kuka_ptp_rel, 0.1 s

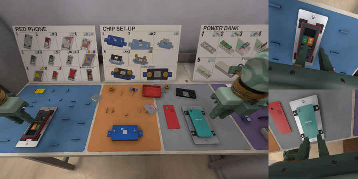R joints 98 73 -81 136 -125 116 23, 360 -289 114, 1 0 -100, 2 -100 0, 21. L joints 101 91 -97 123 119 -102 66, 368 428 57, 0 0 -100, -4 100 0, 29. Torso joints 269. Base. Head 0 48. Camera 174 0 450, 67 0 -74, 0 -100 0

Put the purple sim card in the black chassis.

L: PTP_REL {A1 -0.31, A2 -1.55, A3 0.39, A4 -4.31, A5 -0.20, A6 0.29, A7 -1.34}
L: GRIP(31.7)
